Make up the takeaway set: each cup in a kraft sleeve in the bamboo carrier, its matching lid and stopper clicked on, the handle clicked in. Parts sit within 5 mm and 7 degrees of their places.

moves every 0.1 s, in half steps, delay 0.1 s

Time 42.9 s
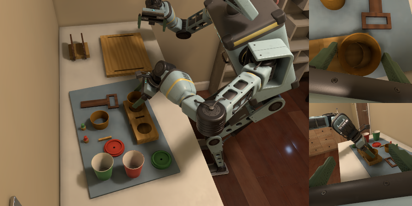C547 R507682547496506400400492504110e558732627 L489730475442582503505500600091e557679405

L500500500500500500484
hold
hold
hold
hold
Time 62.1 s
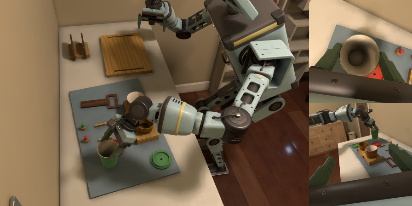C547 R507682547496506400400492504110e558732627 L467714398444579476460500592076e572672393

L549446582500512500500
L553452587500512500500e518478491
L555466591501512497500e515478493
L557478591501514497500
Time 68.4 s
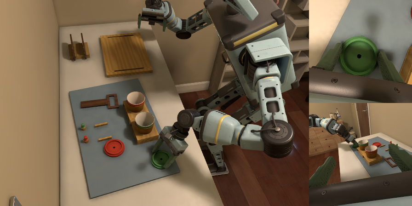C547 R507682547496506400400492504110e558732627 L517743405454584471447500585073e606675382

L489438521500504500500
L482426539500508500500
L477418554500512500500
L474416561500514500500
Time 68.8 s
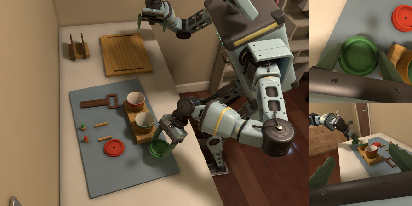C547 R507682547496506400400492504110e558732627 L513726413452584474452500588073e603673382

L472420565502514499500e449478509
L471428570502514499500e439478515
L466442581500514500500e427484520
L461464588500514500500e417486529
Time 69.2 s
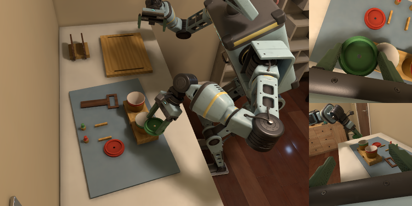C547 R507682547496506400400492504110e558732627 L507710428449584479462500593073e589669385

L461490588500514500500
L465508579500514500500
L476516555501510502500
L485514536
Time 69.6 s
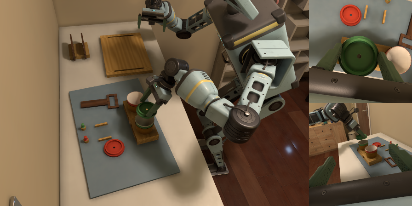C547 R507682547496506400400492504110e558732627 L499710445448584484471500596073e575669392

L493508516500502500500
L499502506
L500500500
hold
L501502497
L499512484
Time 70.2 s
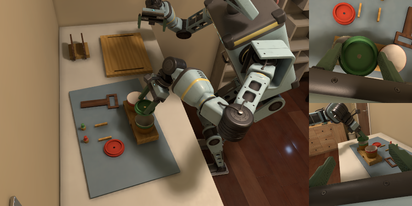C547 R507682547496506400400492504110e558732627 L498711447448584484472500596073e573669393

L498522471
L498526466
L500526469
L500526481
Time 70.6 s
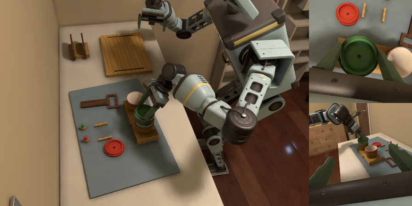C547 R507682547496506400400492504110e558732627 L498715441448584484472500596073e577671390

L500524493
L500522500
L500522500
L500522500
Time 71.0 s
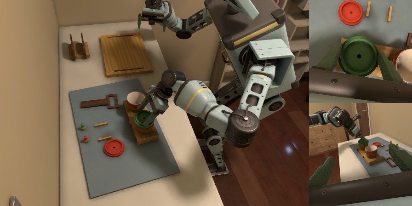C547 R507682547496506400400492504110e558732627 L498720439447584484472500596073e578673390

L500530500e497502502
hold
L499526498
hold
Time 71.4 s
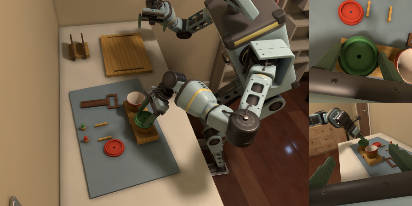C547 R508682547496506400400492504110e558732627 L498721440446583484472500596074e578673390

hold
L500514500
L500504500502500496511
L500502500501500497500
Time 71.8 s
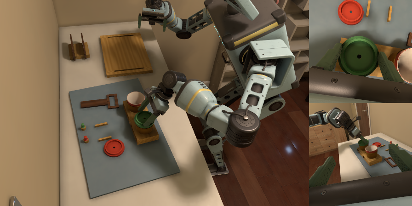C547 R507682547496506400400492504110e558732627 L498721440447583485472500596082e578672390

hold
L500500500
hold
hold
L497482499
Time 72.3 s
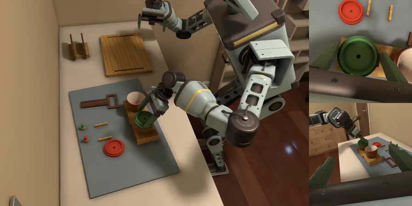C547 R507682547496506400400492504110e558732627 L498721439447584484472500596085e578672390

L493464497500504500500
L477464486501518502500
L459474476501532502503
L447476467501542502500
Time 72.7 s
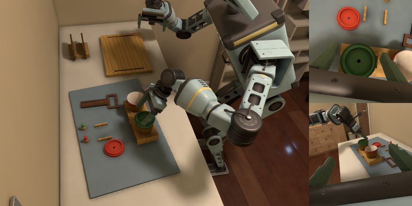C547 R507682547496506400400492504110e558732627 L493714436445583491484500599088e580671389

L443476465500544504500
L444480464501546506500
L448488466500546504500
L452498469500546504500
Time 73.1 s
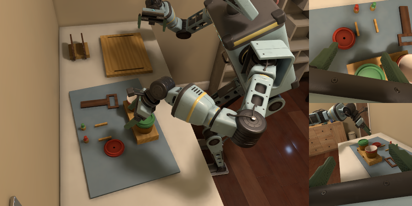C547 R507682547496506400400492504110e558732627 L481710429444582511518499598088e581670388

L455514474500542504500e485504507
L456542471499526503500
L458568470
L466580476498502501500
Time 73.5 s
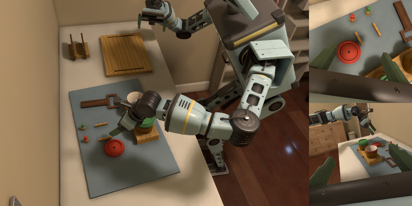C547 R507682547496506400400492504110e558732627 L471719422446581523538499593088e576674391

L478572483
L488554489
L494536494
L496518498
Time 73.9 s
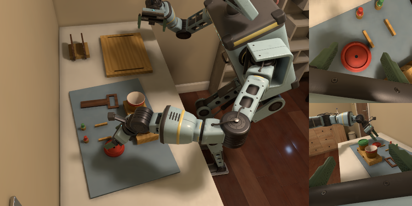C547 R507682547496506400400492504110e558732627 L468731420445581523538500592088e573679393

hold
hold
hold
L502516499500500500495
L500532500500500500493
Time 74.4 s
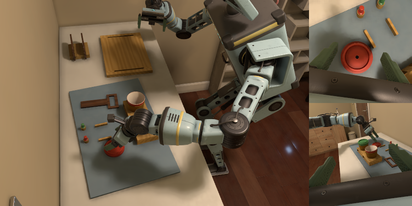C547 R507682547496506400400492504110e558732627 L467732420445581522538500592088e573679393

L500540500
L499536498
L500532500
L500526500
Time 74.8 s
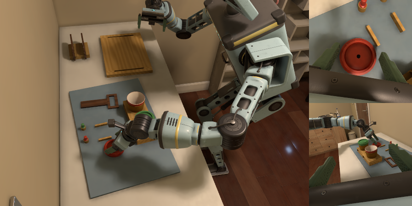C547 R507682547496506400400492504110e558732627 L467740419445581522538500592081e573682394

L500516500
hold
hold
L500500500500500500490
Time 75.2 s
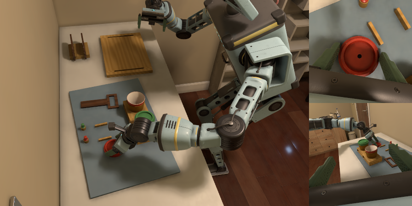C547 R507682547496506400400492504110e558732627 L467743419445581522538500592081e572683394

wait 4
L500500500500500500494
hold
hold
L501482502e501486497
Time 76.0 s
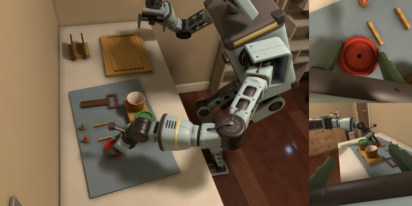C547 R507682547496506400400492504110e558732627 L467743419445581522538500592075e572683394

L502462503
L505440508500498500500
L510428520500494500500
L519422533500490500500
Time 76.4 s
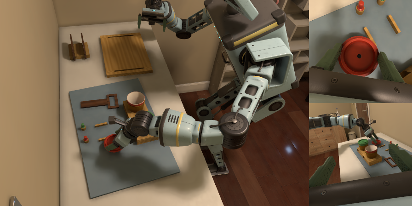C547 R507682547496506400400492504110e558732627 L469731422445580521536500593075e574678392

L526424545500486500500
L529426550500484500500
L532430555502484499500
L537444562502484499500e502472499
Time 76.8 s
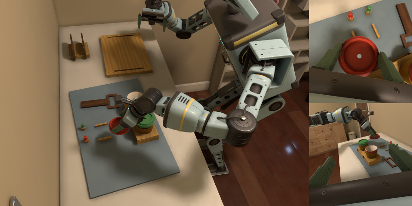C547 R507682547496506400400492504110e558732627 L474716431442580516527500596075e576673391

L540458567500484500500
L537478566499486498500
L534494561501486497500
L526502545500490500500
